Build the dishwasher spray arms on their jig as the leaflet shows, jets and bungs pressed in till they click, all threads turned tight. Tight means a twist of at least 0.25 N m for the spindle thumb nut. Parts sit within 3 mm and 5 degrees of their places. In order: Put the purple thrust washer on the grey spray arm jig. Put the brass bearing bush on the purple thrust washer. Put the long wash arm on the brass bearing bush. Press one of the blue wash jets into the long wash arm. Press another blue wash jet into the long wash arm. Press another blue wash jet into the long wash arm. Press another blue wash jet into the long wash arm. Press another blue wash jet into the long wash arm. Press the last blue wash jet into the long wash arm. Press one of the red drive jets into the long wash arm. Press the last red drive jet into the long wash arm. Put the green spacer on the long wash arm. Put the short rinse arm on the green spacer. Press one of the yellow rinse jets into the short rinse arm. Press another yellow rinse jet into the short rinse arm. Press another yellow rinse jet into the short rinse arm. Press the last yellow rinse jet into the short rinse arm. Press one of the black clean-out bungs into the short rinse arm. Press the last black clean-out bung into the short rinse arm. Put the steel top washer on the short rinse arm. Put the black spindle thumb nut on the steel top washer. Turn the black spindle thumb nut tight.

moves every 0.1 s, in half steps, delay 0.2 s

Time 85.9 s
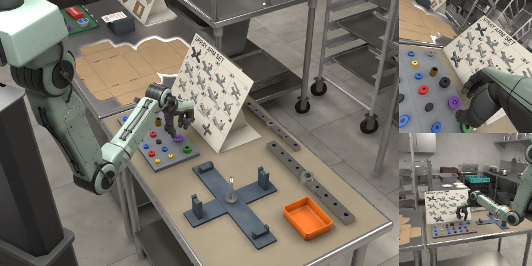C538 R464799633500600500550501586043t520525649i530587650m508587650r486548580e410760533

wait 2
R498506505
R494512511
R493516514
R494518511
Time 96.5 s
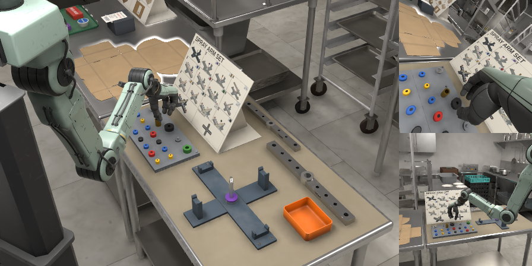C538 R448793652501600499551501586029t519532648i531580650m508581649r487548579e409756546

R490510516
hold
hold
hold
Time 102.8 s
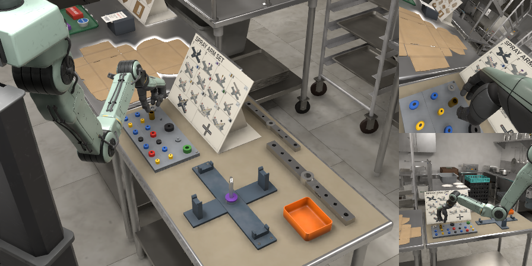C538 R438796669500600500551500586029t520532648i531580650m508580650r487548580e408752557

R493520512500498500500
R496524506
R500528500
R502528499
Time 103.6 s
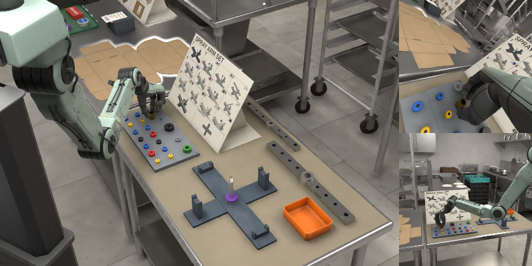C538 R436806672500600500550500586026t520533648i531577650m508579650r487548580e408752559

Rt500503500i500496500m500495500
R500500500t500503500i500495500m500495500
Rt500503500m500495500
Rt500499500i500501500m500495500
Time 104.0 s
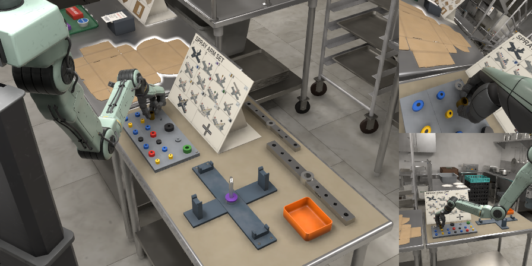C538 R436807672500600500550500586016t520537649i531571650m508572650r487548580e408752559

Rt500503499i499498499m500499499
Rt501511497i499495498m500497498r500500497
Rt501514496i499493498m500496497r500500496
R500498500
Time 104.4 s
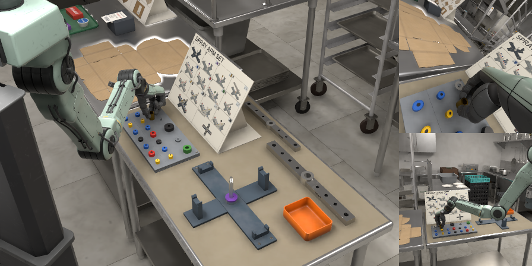C538 R436807672500600500550500586014t520538648i531571650m508571650r487548579e408752559

R500488500t501512497i499493498m499494498r500500497
R503474496t501512497r500500497
R510456484t501513497r500500497
R520442466t501513496m500494497r500501497
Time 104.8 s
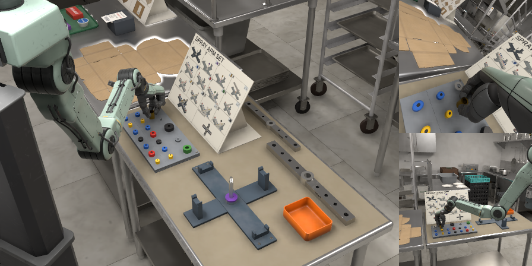C538 R436804672500600500550500586012t520539648i531570650m508571650r487549574e408752559

R534440444t501515496i498492498m500493497r500501497
R544444429t501517495i498491497r500501497
R550454419r500501497
R554462417m500492496
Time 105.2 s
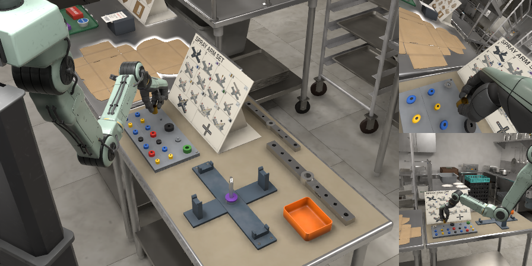C538 R443792660500600501550499586012t520540648i531570650m508571650r487550570e409755551

R555468415r500501498
R554472413497502499500
R556476412
R556478412
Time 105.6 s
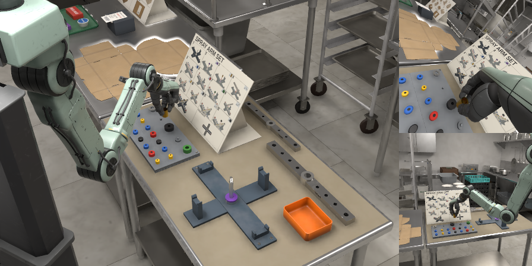C538 R457784640500600501551499586012t520540648i531570650m508571649r486551568e410758540

R555482410
R557484409
R558486411
R557488409
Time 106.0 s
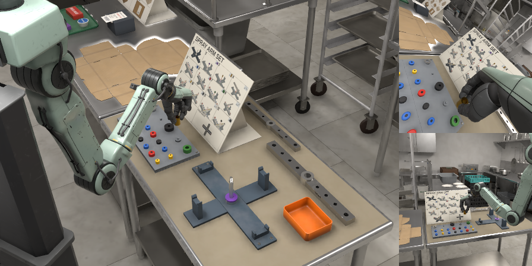C538 R468780622500600501551499586012t520540648i531570650m508571649r487551567e410760531

R557490409
R557492409
R557494409
R558494411
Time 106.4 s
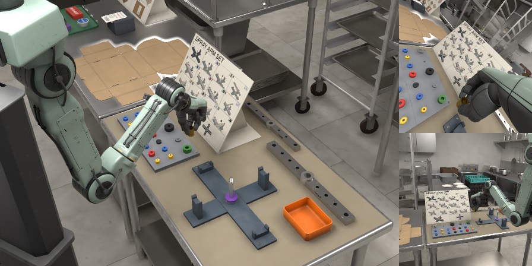C538 R480778603500600501551499586012t520540648i531570650m508571649r487551567e410761525

R556496412
R558498411
R557502409
R555504410
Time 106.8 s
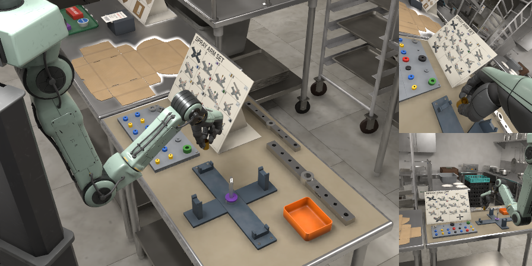C538 R493777583500600501551499586012t520540648i531570650m508571649r487551567e413760522

R551506416
R547508427
R538510440
R529508453
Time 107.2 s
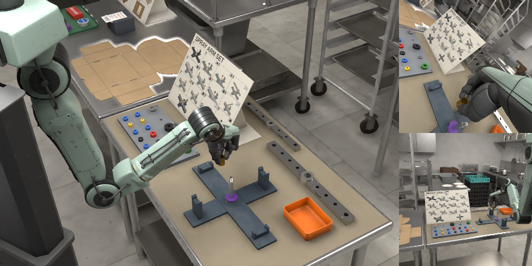C538 R504778565500600501551499586012t520540648i531570650m508571649r487551567e418760520

R519506469
R510504484
R506502493
hold
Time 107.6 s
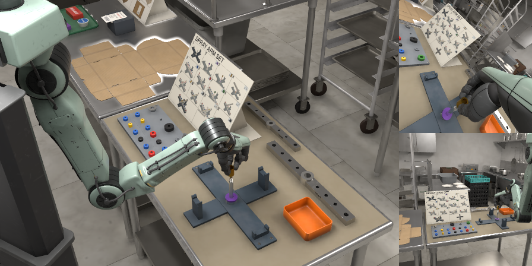C538 R509780557500600501551500586012t520540648i531570650m508571649r487551567e421759518

hold
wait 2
R498506501501500502500
R498514501
R500524500501500502500
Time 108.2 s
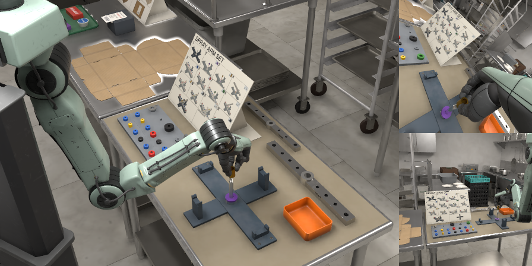C538 R509780557500600500551500586012t520540648i531570650m508571649r487551567e421759518

R500530500
R500526500t502517494i498490496m500493497r500501500
R500518500
R500512500
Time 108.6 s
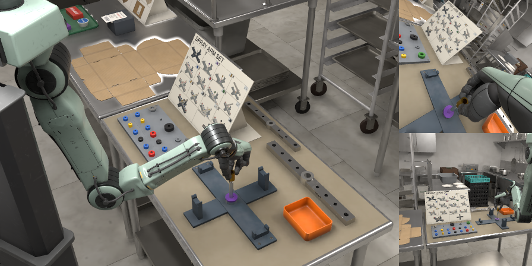C538 R509785557498600501551500586012t520540648i531570650m508571649r487551567e419760518

R500508500
R500504500
hold
hold
